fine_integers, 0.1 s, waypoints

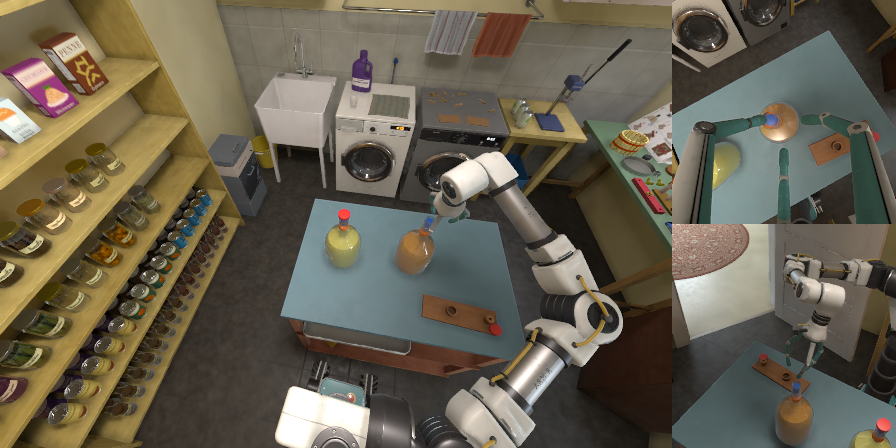R 634 -205 370, 34 -11 -93, -79 -58 -22, 60, tips 0 -37 200, 31 18 199, -31 18 199. Base. Camera 57 11 1068, 56 14 -82, 24 -97 0
63438,-20460,37034,-26847,14106,-5536,5965,0,-3674,19981,3109,1785,19915,-3129,1799,19931,0,0,0

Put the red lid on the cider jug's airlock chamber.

57170,-30313,37772,-23206,15453,-9488,5880,0,-3610,19921,3112,1794,19909,-3157,1818,19936,1,51,2
